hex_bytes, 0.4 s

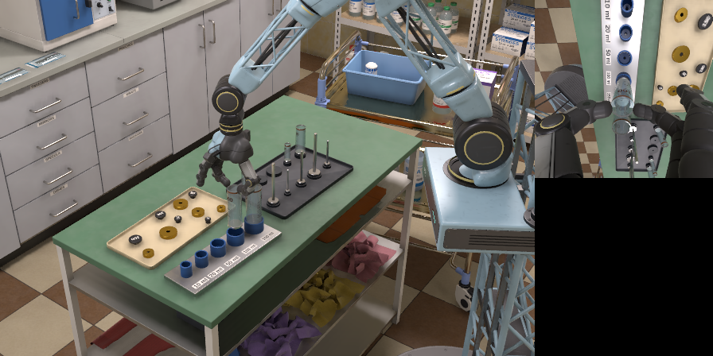R -96 1104 1700, 0 100 0, -76 0 66, 31, tips 0 -30 159, 30 95 176, 0 24 160, -30 95 176. Camera 1300, 0 53 85, 100 0 0

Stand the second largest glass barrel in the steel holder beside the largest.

7F780885F800800800E46800800800800800800800800800800800800
